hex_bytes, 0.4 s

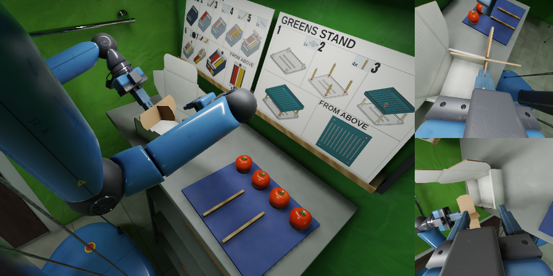R -6 434 554, -43 66 62, 54 73 -41, 68. L -163 461 632, 60 72 -36, -55 3 -84, 2. Base. Camera 631, 5 68 73, 100 -7 0

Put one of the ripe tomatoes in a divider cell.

946ABE7A84A694E8474607D07BE84F8E564C509FFF800800800
